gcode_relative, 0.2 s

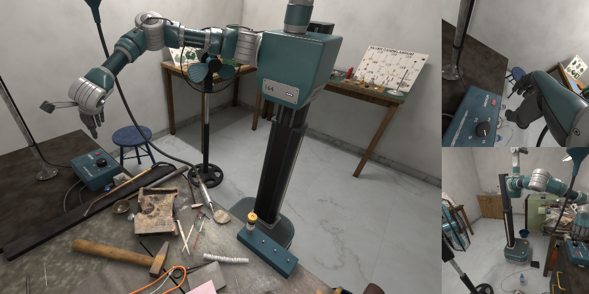R 564 -447 939, -4 -12 -99, -21 -97 12, 44, tips 15 18 124, 21 76 126, 4 76 125, -13 76 122, -28 78 109. Base. Camera 765 334 1371, -62 -53 -58, -68 74 5

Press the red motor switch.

G91 G1 X6.1 Y-29.2 Z-15.5 A-0.3 B0.1 C5.0 S44.1
